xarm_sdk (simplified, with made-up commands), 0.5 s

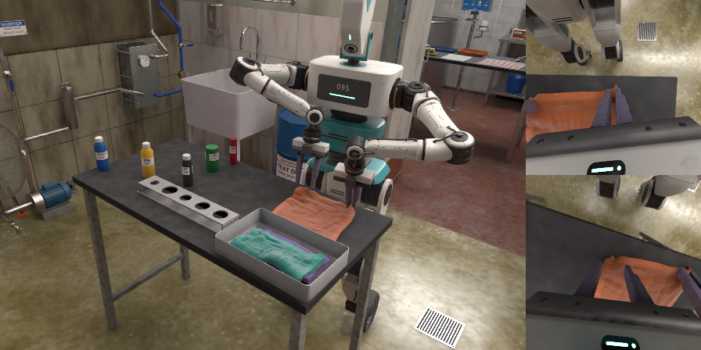R 313 -43 52, 14 1 -99, -5 100 0, 50. L 307 145 17, -26 -3 -97, -5 100 -1, 9. Base. Camera 1603 548 791, -76 -46 -45, -53 85 3
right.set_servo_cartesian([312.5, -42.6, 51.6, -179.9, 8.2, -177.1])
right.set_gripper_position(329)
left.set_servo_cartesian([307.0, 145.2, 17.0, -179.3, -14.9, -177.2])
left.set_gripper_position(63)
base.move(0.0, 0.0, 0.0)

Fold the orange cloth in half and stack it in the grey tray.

right.set_servo_cartesian([312.4, -41.2, 51.5, -179.9, 8.2, -177.1])
left.set_servo_cartesian([307.2, 155.5, 20.9, -179.8, -14.9, -177.0])
left.set_gripper_position(2)
base.move(-0.1, 0.3, 0.0)
